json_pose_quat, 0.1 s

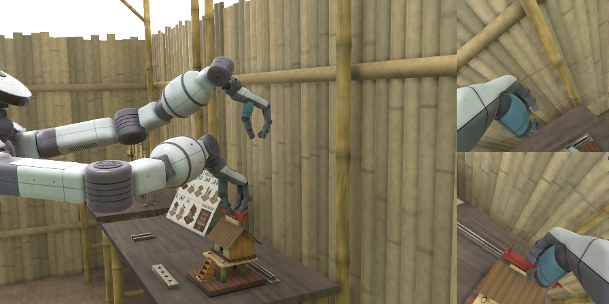R 879 -78 257, -1 0 -100, 97 26 -1, 11, tips 22 44 153, 34 75 154, 9 75 154. L 976 -55 518, 3 4 -100, -98 -19 -4, 18, tips 22 -39 153, 33 -77 155, 9 -78 154. Base. Camera 535 -1655 672, 20 97 -13, 98 -21 -3
{"right": {"position": [0.879, -0.078, 0.257], "rotation": [0.001, -0.610, -0.792, 0.004], "gripper": 0.011, "thumb": [0.022, 0.044, 0.153], "index": [0.034, 0.075, 0.154], "middle": [0.009, 0.075, 0.154]}, "left": {"position": [0.976, -0.055, 0.518], "rotation": [0.027, -0.771, 0.637, 0.000], "gripper": 0.018, "thumb": [0.022, -0.039, 0.153], "index": [0.033, -0.077, 0.155], "middle": [0.009, -0.078, 0.154]}, "base": [0.000, 0.000, 0.000]}

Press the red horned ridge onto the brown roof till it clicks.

{"right": {"rotation": [0.000, -0.611, -0.792, 0.004], "gripper": 0.000, "thumb": [0.026, 0.076, 0.139], "index": [0.031, 0.059, 0.148], "middle": [0.008, 0.059, 0.147]}, "left": {"thumb": [0.022, -0.038, 0.153], "index": [0.034, -0.078, 0.155], "middle": [0.010, -0.078, 0.154]}}
